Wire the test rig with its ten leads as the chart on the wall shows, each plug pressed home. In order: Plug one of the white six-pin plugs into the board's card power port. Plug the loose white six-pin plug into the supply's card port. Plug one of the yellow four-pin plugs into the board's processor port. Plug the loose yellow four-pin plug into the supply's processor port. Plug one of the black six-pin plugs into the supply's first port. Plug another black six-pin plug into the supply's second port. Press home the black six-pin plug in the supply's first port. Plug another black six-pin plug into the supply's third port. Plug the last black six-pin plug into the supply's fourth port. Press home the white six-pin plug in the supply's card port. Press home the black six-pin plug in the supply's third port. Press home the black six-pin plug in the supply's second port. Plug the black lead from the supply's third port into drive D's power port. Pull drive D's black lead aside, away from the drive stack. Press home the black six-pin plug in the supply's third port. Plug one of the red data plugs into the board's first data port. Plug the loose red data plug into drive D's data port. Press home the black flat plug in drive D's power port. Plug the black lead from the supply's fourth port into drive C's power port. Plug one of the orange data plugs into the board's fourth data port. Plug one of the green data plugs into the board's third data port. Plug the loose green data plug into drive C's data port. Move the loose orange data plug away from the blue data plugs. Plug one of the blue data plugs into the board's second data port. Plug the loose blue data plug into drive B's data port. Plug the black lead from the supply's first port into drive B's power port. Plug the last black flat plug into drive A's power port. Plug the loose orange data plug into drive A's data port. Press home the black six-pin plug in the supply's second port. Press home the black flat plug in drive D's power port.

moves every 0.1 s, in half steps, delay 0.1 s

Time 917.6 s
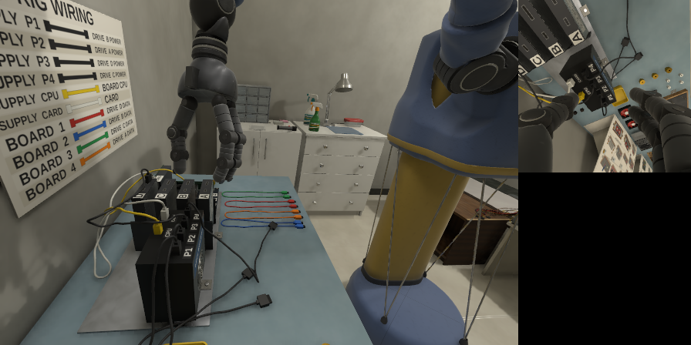C524 R474540352497595469591490459097t500438684i515557685m485558685e569392378

Rt500488495
Ri500507498m500506498
hold
R511504511500492500500t500507500i500492500m500493500
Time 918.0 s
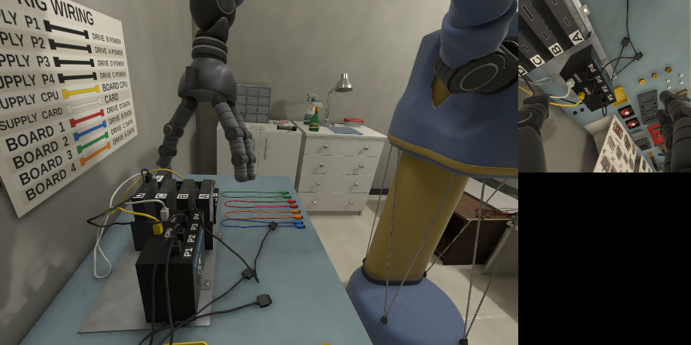C524 R474540352497595469591490459152t500409677i515589678m485589678e569392378

R527518530503476500500t500513500i500488500m500488500
R540528544506466500500t500512500i500489500m500489500
R545530549506464500500t500509499i500490499m500490499
R546532547506462500500t500506500i500490500m500490500
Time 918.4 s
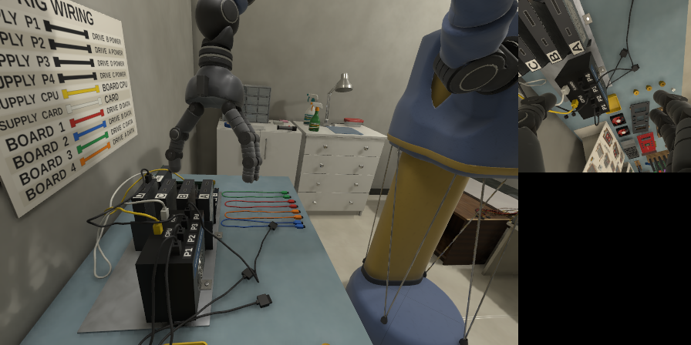C524 R478544357501596471596491473135t500420677i515578679m485578679e568394376

R546532547507462502500t500505500i500489500m500489500
R545532549507462502500t500506500i500489500m500489500
R546530547507462502500t500507500i500489500m500489500e492532474
R545530549507462502500t500508500i500489500m500489500
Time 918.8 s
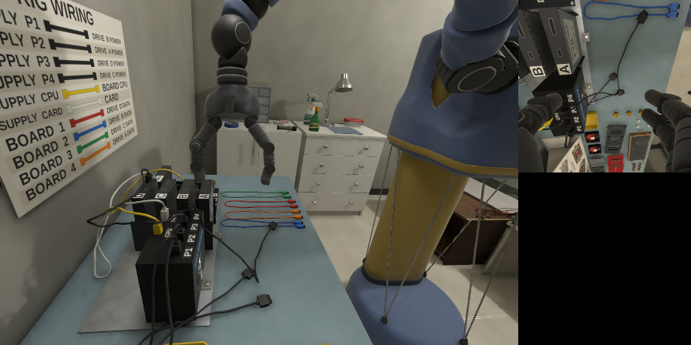C524 R488551367507597477600493501114t500428677i515565678m485565678e569399369

R545530549507462502500t500508500i500489500m500489500
R546532547506462503500t500508500i500489500m500489500
R546532547506462503500t500509500i500488495m500488495
R546532547506462503500t500509500i500488490m500488490
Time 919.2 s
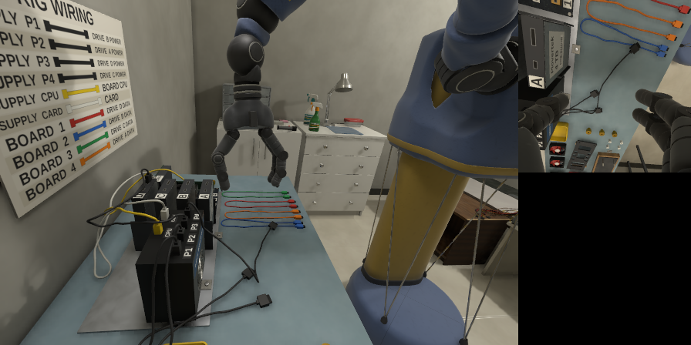C524 R498559377511598484595494529091t500438677i515552678m485552678e571405361

R545532549506462503500t500509500i500487484m500487484
R545532549506462506500t500509499i500489487m500489487
R547530549506462506500t500511491i500490492m500490492
R549530547504464504500t500512486i500490497m500490497
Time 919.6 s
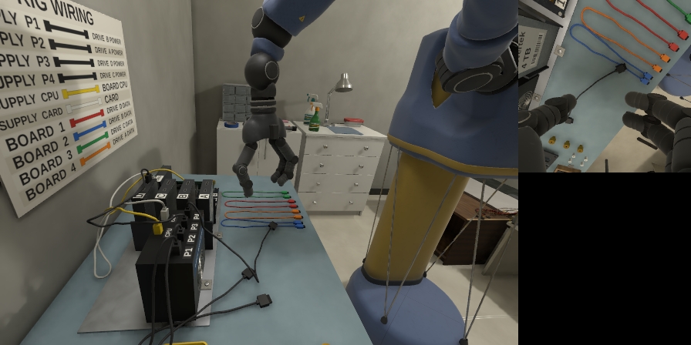C524 R507567388511599491583495555062t500449677i515534663m485534663e574413352

R546532547504464504500t500512484i500494499m500494499e500540472
R545532549503462506500t500511490i500495500m500495500
R546532547503462506500t500508495i500498500m500498500
R547532549503462506500t500506499
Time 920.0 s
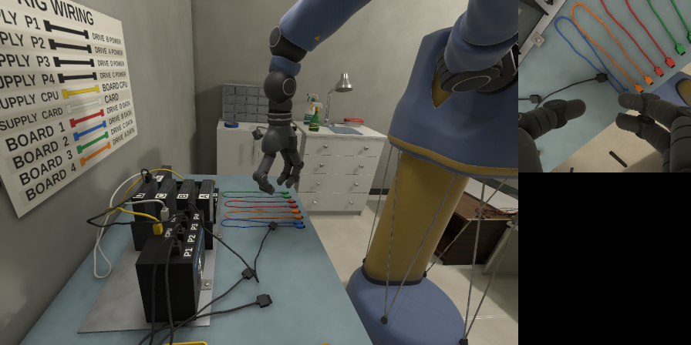C524 R517574398509600497565497576037t500466660i515525660m485525660e576420345

R547532549503462506500t500505500
R547530549501462507500t500499500i500499499m500499499
R546530547501462507500t500502498i500496498m500496498
R546532550501464507500t500502500i500499500m500499500
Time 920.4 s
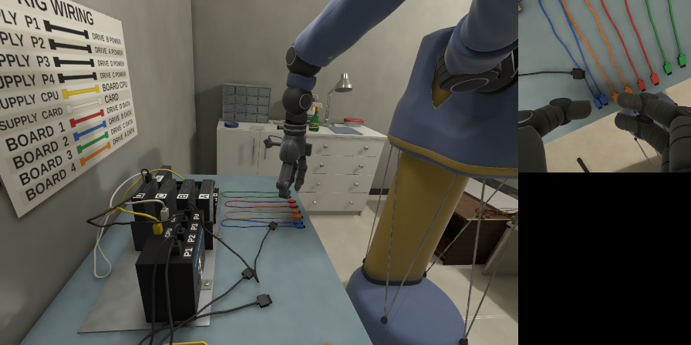C524 R527582408505600500540498592030t500472658i515524660m485524660e576429339

R546532550501464507500t500506499i500497500m500497500e476538501
R547532549500462506500t500508498i500495499m500495499
R547532549498462507500t500500501i500502501m500502501
R547532549498462507500t500498502
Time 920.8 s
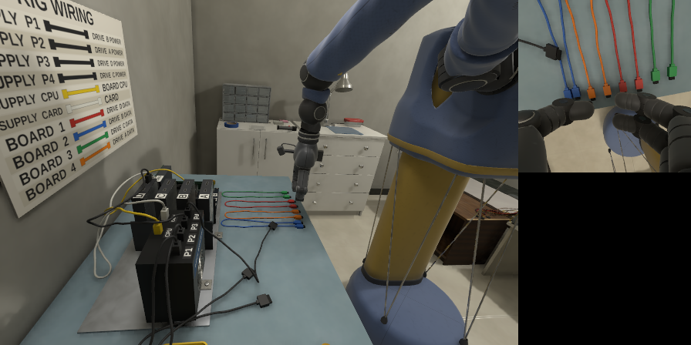C524 R536589418500600501513499599021t500477657i515521659m485520659e572436339

R547532549498462507500i500504501
R538524539499470504500
R521510521499484501500
R507500507500496500500
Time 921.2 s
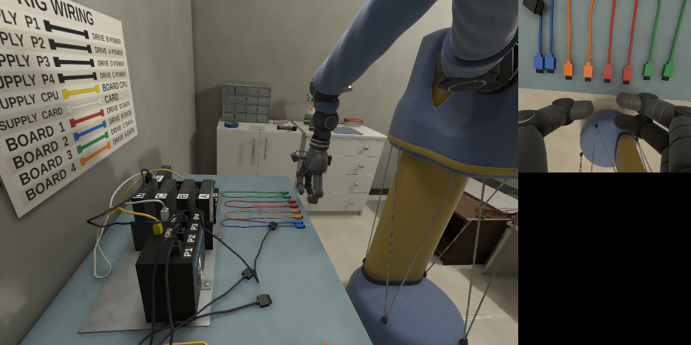C524 R545596427495600499486500599026t500475659i515524660m485524660e562444344

hold
hold
hold
hold
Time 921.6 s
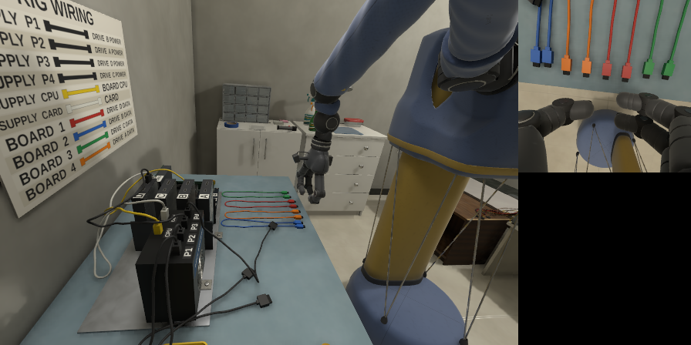C524 R546597428495600499484500599027t500475659i515524660m485524660e561444344

R499500501
R497502503
R499500501
hold
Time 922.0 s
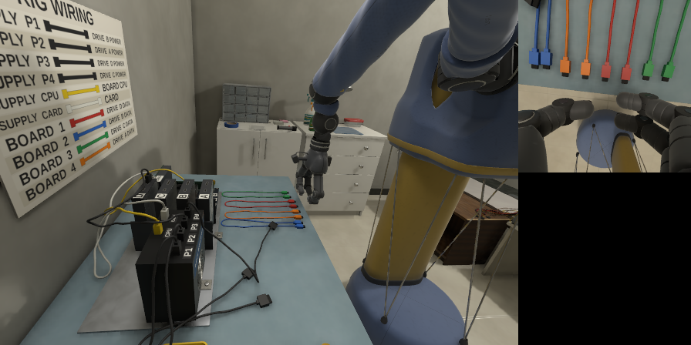C524 R545597428495600499484500599027t500475659i515524660m485524660e561445344

hold
R503502503t500501500i500499500m500499500
R508524506
R511546506
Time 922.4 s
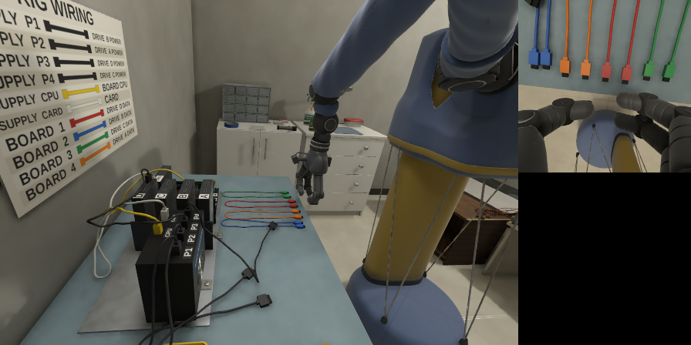C524 R546598428495600499484500599026t500475659i515523660m485524660e561445344

R500540503
R486520500
R476504498
R470498498
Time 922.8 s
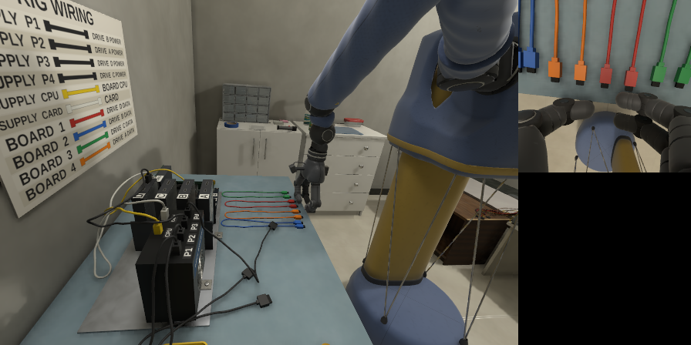C524 R544606428495600499484500599025t500476659i515523660m485523660e557451345

R466496497
R466498497
R466498497
R468498495
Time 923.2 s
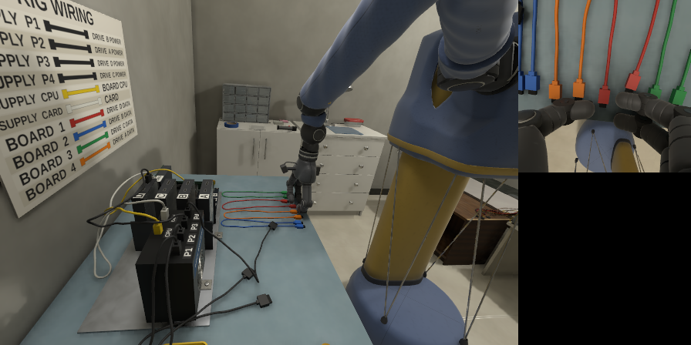C524 R537606427495600499484500599025t500476659i515523660m485523660e557451346

R476500498
R486502500
R494502500t500499500
hold
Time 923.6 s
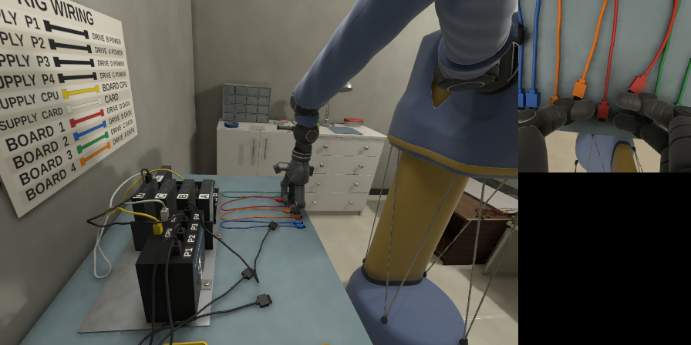C524 R532606426495600499484500599024t500476659i515523660m485523660e557451346

Rm500501501
R501500501499500501500
Ri500501500
hold
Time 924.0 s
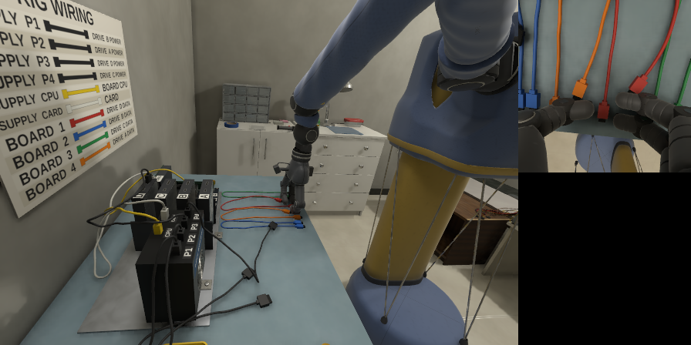C524 R532606426495600499485500599025t500475659i515523660m485522659e557451346

hold
Ri500501501m500502502
R499496501e494498506
R496494501t500501500
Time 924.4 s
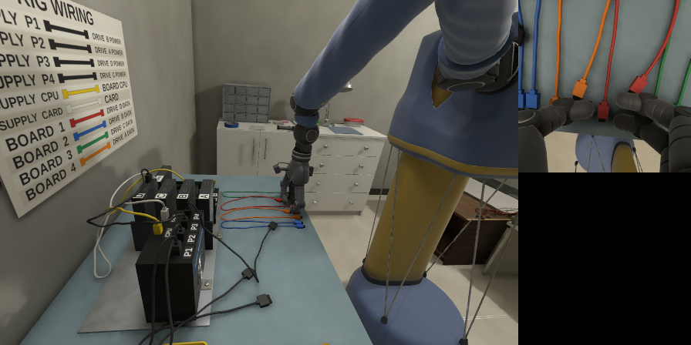C524 R532606426495600499484500599025t500475659i515523660m485523660e557451346

R496496501
R496498501
R497500503i500499500
R500504503t500499500m500501500
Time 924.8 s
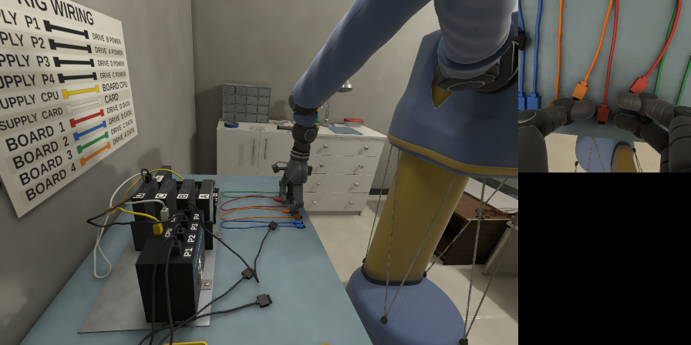C524 R531606426495600499484500599025t500476659i515524661m485523661e556450346

hold
hold
hold
Ri500500499
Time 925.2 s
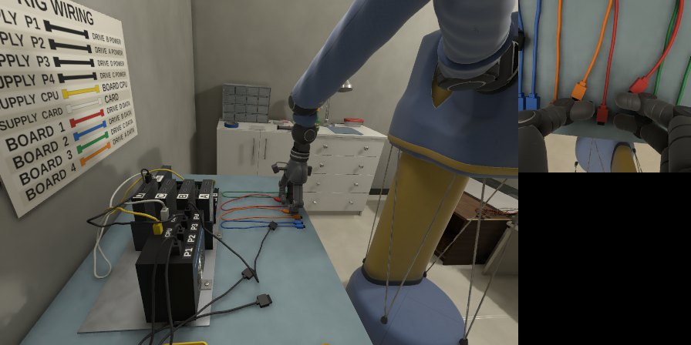C524 R531606426495600499484500599025t500476658i515523660m485523660e556451347

hold
R501498501t500499501
R501494501i500501500
R501494501t500499501
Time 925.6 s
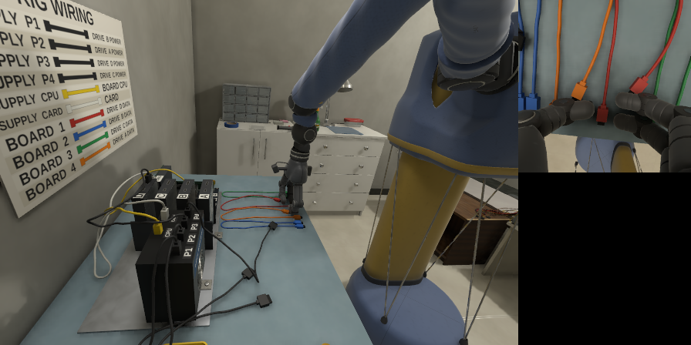C524 R531606426495600499484500599025t500475658i515523659m485523660e556451347

hold
R501500501m500499500
R501502501
R501504501t500501500i500500501
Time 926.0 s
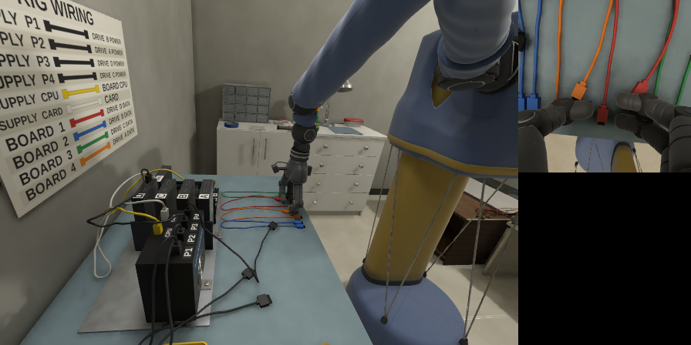C524 R530606426495600499484500599026t500475659i515523659m485524660e556450346

hold
hold
hold
hold
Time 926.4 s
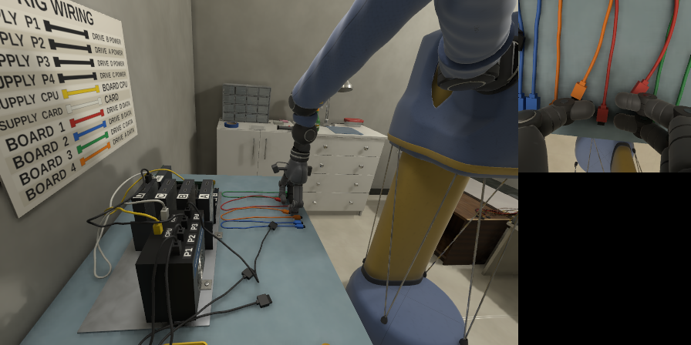C524 R531606426494600499484500599024t500476659i515522659m485523660e556451346

Rt500499500
R501504501i500502502
hold
hold
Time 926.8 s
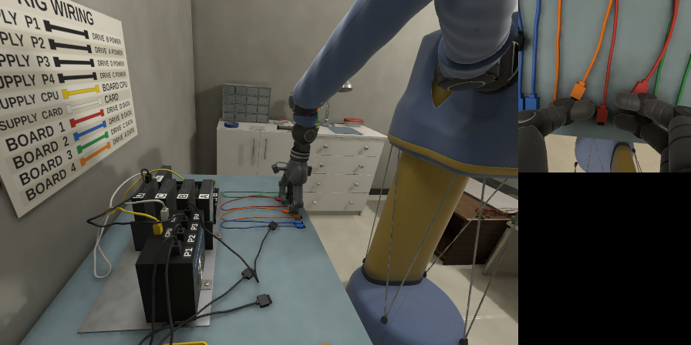C524 R531606426494600499484500599024t500476658i515522659m485523660e556451346

Rt500504500i500497501m500496500
Rt500505500i500496501m500495500
hold
Rt500503501i500496501m500496501
Rt500503501i500496501m500496501
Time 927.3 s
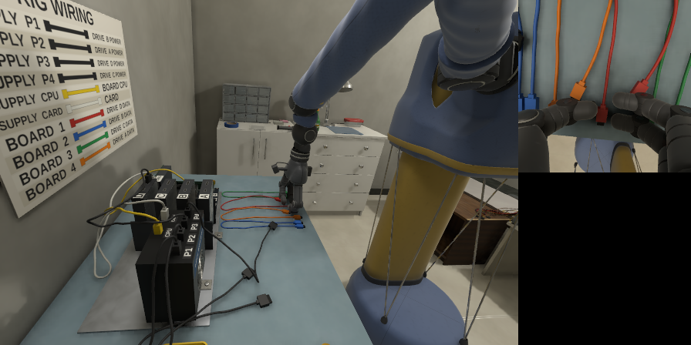C524 R531606427494600500485500599016t500480658i515519659m485519659e556451346

Rt500503500i500496501m500496501
Rt500504499i500495500m500495500
Rt500504499i500495500m500495500
Rt500499500i500495500m500501500
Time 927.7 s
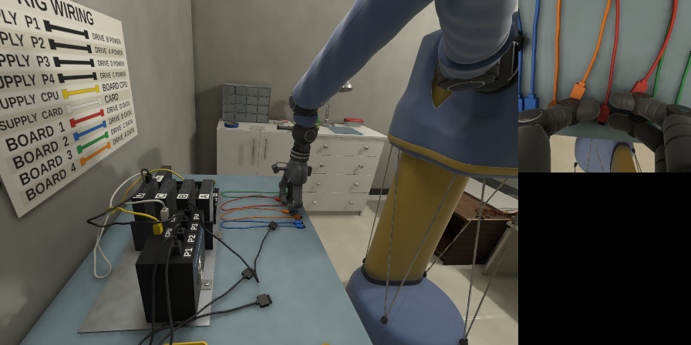C524 R530606427494600500485499599009t500483659i515515660m485514660e556451346

Ri500495500m500501500
Ri500495500
Ri500495500
Ri500495500
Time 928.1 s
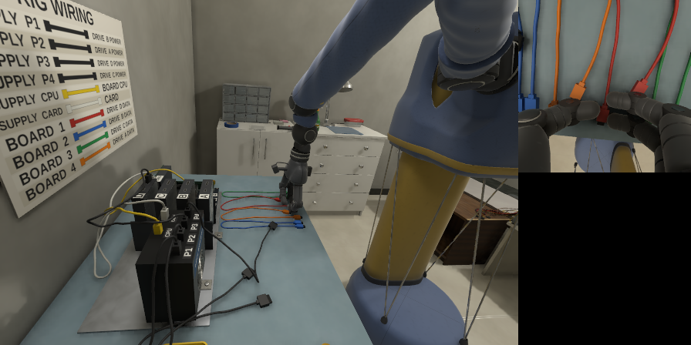C524 R530606427494600500485500599008t500482659i515511660m485514660e556451346

Ri500494500
hold
Rt500503499i500498498m500499500
Rt500507497i500496496m500496498
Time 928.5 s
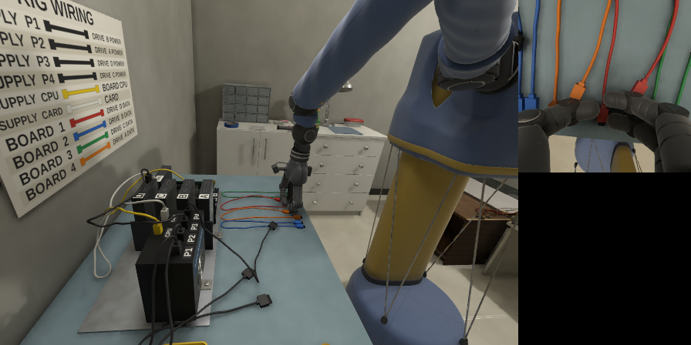C524 R530606427494600499485500599006t500482659i515507661m485514660e556451346

Rt500511495i500493495m500493497
Rm500492497
Rt500509495
Rt500509495i500493496
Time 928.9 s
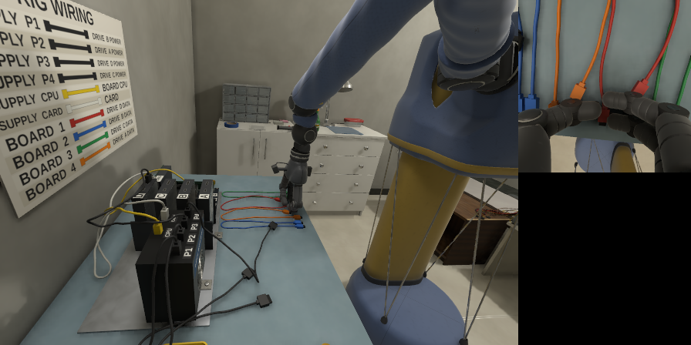C524 R530606426494600499485500599003t500484658i515506660m485514659e556451346

hold
hold
R501496501
R501490501
R500480500t500508496i500493497m500493497
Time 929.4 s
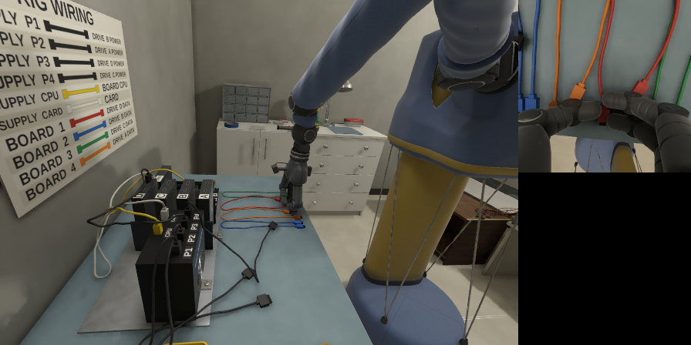C524 R530606426495600499484500599003t500485658i515506660m485514660e556451346

R497470500t500505497i500496498m500495498
R493462501t500504498m500496499
R493462501i500496498
R494476500t500505498
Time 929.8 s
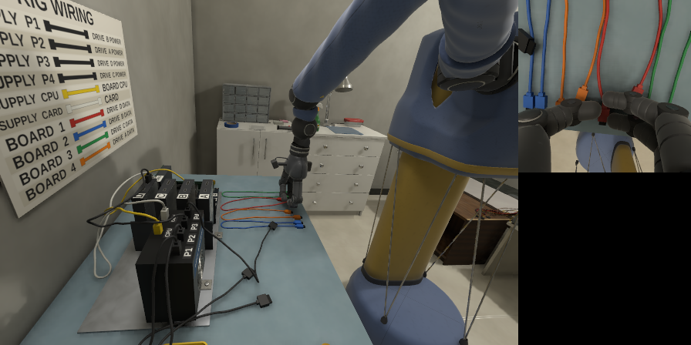C524 R529601426495600499485500599004t500484658i515506660m485514660e558447345

Rm500495498
hold
hold
hold
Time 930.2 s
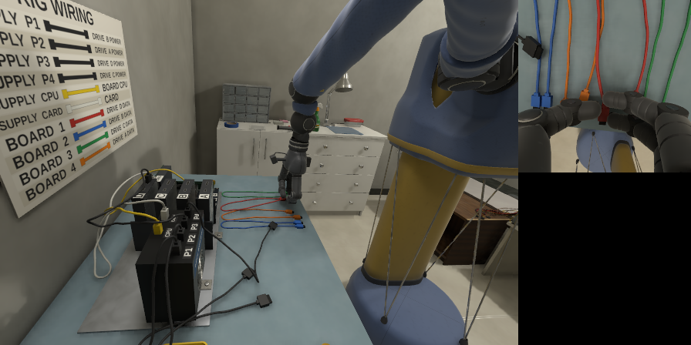C524 R528598426495600499484500599004t500484659i515506661m485514661e559446345

hold
hold
hold
R486458483500502503500
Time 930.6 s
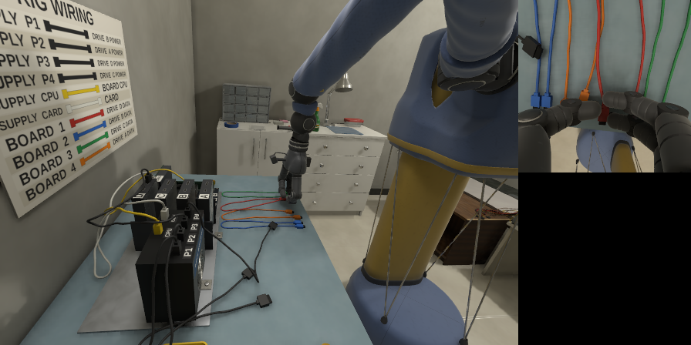C524 R529598426495600499484500599004t500484659i515506661m485514661e559446345

R469420466498506507500
R464404454500506511500t500506497i500495497e568438473
R462410453500506514500t500507497i500494497m500494497e573446468
R460420450498506524500t500508496i500494496m500493497
